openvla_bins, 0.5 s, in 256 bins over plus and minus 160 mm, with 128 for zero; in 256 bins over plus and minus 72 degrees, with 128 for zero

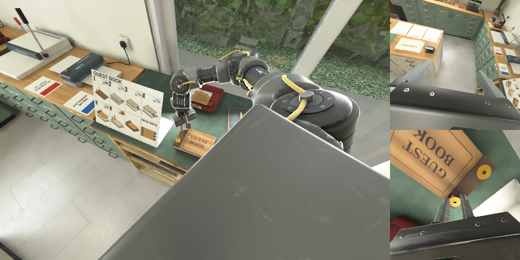R -55 -10 839, 0 56 83, -86 42 -28, 24. L -641 268 -26, -75 1 66, 44 -74 51, 110. Base. Head -46 56. Camera 754, 0 -56 -83

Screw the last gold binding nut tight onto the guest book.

128 128 128 128 96 80 91 128 128 128 128 128 128 255 128 128 128 128 128
